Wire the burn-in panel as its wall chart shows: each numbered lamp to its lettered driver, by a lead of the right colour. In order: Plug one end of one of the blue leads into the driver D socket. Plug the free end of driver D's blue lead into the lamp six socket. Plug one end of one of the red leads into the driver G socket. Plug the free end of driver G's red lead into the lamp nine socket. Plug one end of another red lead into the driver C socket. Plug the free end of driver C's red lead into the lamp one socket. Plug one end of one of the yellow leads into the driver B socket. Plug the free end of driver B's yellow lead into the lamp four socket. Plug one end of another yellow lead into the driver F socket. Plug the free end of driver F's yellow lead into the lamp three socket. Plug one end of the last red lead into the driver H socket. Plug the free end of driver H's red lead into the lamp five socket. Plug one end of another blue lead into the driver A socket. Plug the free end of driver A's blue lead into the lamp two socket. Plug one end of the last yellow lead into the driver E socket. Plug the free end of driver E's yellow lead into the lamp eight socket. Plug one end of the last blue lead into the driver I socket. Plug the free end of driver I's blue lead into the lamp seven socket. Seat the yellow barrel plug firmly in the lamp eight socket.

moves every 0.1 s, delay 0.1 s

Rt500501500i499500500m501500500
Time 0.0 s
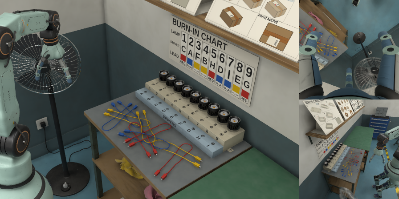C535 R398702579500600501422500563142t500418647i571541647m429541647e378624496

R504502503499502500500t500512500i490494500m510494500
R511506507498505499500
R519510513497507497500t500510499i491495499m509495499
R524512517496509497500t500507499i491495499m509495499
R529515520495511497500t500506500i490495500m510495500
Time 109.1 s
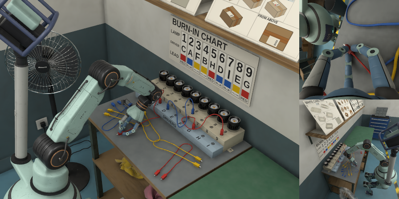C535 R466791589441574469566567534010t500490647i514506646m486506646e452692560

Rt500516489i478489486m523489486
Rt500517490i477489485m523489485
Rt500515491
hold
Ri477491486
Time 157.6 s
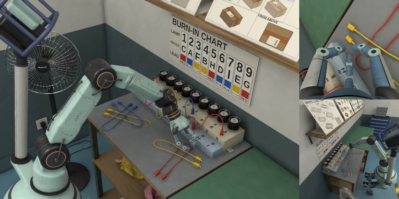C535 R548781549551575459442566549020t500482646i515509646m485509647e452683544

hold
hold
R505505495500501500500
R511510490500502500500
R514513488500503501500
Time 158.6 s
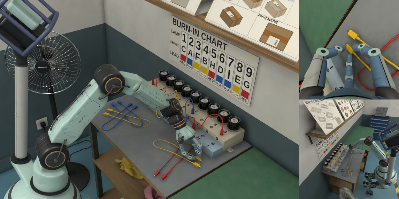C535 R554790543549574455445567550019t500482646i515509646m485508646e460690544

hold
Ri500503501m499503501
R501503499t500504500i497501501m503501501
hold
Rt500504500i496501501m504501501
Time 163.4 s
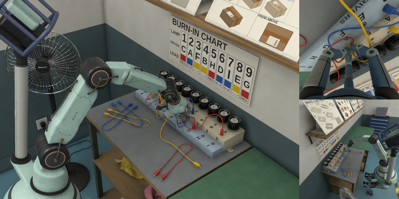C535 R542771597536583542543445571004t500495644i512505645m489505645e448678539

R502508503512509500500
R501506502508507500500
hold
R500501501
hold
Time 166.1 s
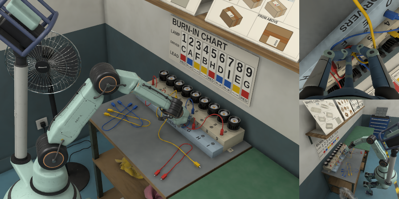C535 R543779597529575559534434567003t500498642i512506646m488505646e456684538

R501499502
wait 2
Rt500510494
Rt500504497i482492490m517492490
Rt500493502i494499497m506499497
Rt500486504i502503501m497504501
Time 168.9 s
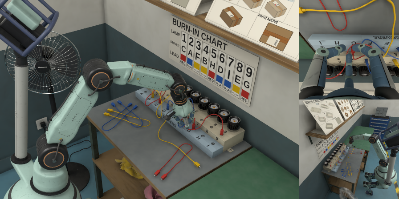C535 R543766570524596511483492598021t500482647i516509647m484509647e449678536

R501503475484489497500
R502504476485490496500
R502506475485489496500
R501508476485489497500
R501510476485489497500
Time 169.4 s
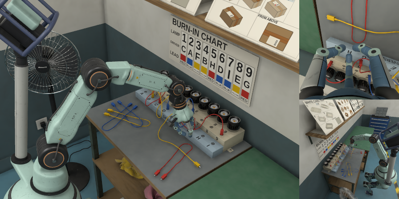C535 R544768555530595490464521591021t500482647i516509647m484509647e448677536

R501511476484489496500
R501512479485490496500
R501513481485490497500
R501513484485489497500
R500514486484489496500
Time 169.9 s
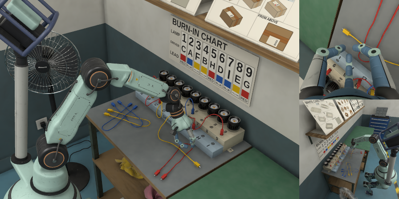C535 R545775543540587471449547572021t500482647i516509647m484509647e448678537

R500513489484489496500
R500512492486489497500
R500511494488491497500
R499510496490493497500
hold
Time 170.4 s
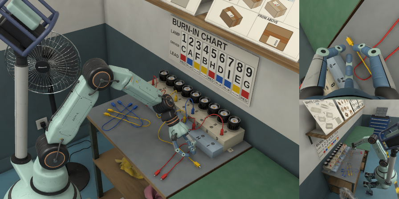C535 R545781539552575459442566548021t500482647i516509647m484509647e450679539

R500501499
hold
hold
R506505497499504500500
R513510495499509500500
R516514493500512500500
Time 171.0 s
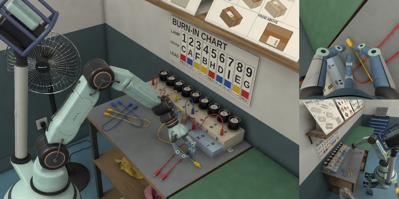C535 R547782537550574456444567549021t500482647i516509647m484509647e453683541

R514515493500513500500
R509515494499511500500
R505514496499506500500
R502510497
R501507499500501500500
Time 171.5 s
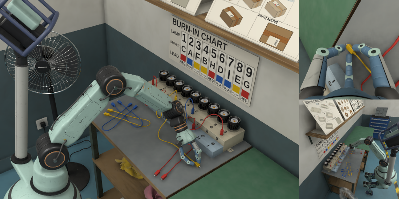C535 R552790534541574447453567558020t500482647i516508647m485508646e462691543

hold
Rm500503501
Rt500505500i496501501m504501501
hold
Rt500506500i495500501m504501501
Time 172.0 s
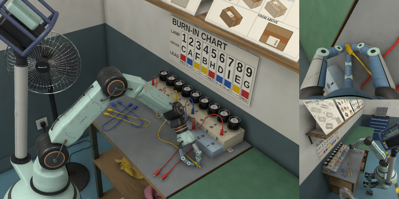C535 R552791534541574447454567558015t500484647i514505646m486505646e462691543

R500503499t500506499i500503500m499503500
Rt500505500
Rt500501500i498502500m502502500
Rt500506497i488497496m511497496
Rt500513492i480491489m519492490
Rt500518489i474488483m525489484
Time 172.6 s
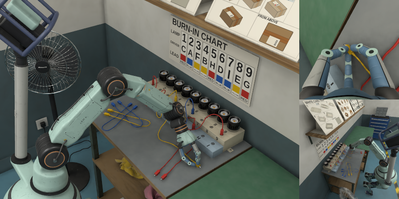C535 R552791534541574447454567558008t500490646i512504646m488504646e462691543

hold
Rt500516490
Rt500515491i475490484
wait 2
R494498500
R486492501502500500500
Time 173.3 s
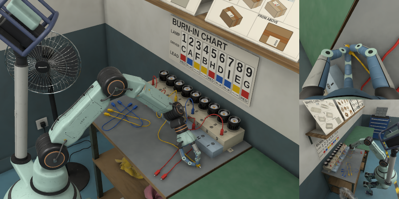C535 R552791534541574447454567558005t500493645i512503646m488503645e461690543

R478484503506503500500t500512493i474491483m525491484
R473478506511507501500
R468474512514509502500
R464471519515511502500
R465471527516511502500t500510494i474491482m526491483
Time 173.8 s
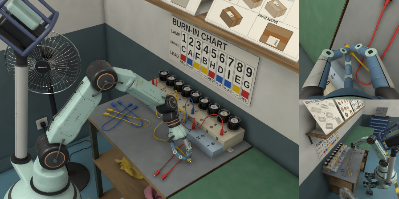C535 R538780538536582456460556573004t500495644i512503646m488503645e447678539

R467472533517511502500
R471475537516511502500
R475478541516511502500
R478481545516510502500i473492482m527492483
R481483547516510502500
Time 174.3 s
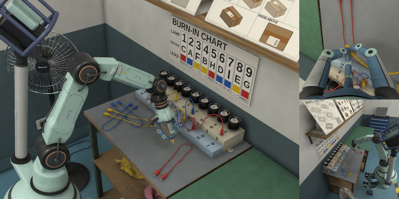C535 R521767558527593476476530592004t500495644i512503646m488504645e435670536

R484484549517511502500
R487486550517511501500t500509495i473493483m526492484
R489489551516510501500
R491491554517510502500m527492483
R494493554517510502500m527492482
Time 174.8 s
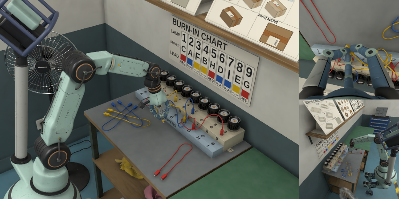C535 R513760586523597500495501600004t500495644i512504646m488504646e433670538

R496495553517511501500i473493482
R499497554517511501500t500508496m527493483
R501499555517510501500
R504502554517510501500
R507504553517510501500t500507496i472493482
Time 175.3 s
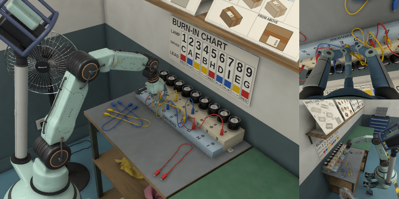C535 R512758615523594524515472595004t500495644i512504646m488504646e437674545

R511507552517511501500
R515510549517511501500m527492482
R517512541517510500500t500506496
R517513532517510500500i472493481m528493482
R515511522515509500500t500506497
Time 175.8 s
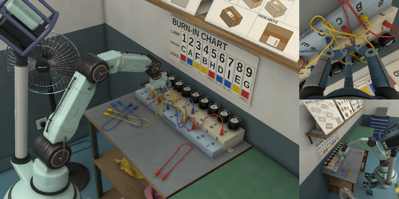C535 R519763641528584546533447578004t500495644i512504646m488504646e444683554

R513509514511507500500t500513492i475488483m524488484
R508506507506503500500
hold
R500500501501500499500
hold
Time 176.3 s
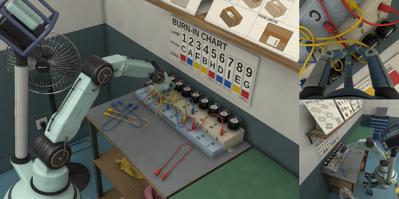C535 R524766646531578554539437567004t500496644i512503646m488504646e446685556

hold
hold
R499503500502500501500
R499506499504500501500
R500507499
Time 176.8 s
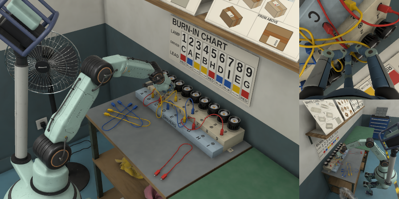C535 R523767646531576557539435565004t500496644i512503646m488504646e446685555

R501506500
R500505500
R500504500
R500504500
R500504500
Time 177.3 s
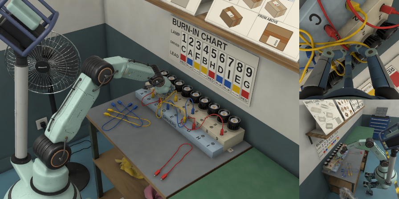C535 R524769646531576558539435565004t500496643i512503646m488504646e447685556

hold
hold
R500505501
R501508501500499501500
R501511501499493501500
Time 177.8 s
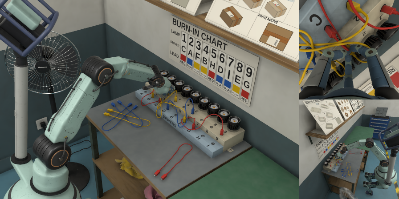C535 R524770646531575558539434565003t500497643i512504646m488504646e448686556

R502512500499487500500
R503513500500484500500
R503513501500485501500
R503510501500490501500
R502509502
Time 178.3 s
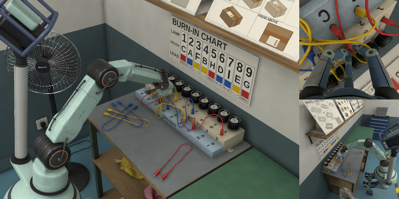C535 R524772646517575564523434572003t500498642i512506646m488505646e452689556

R502505502
R502501502
R502501502499500500500
hold
R501502501
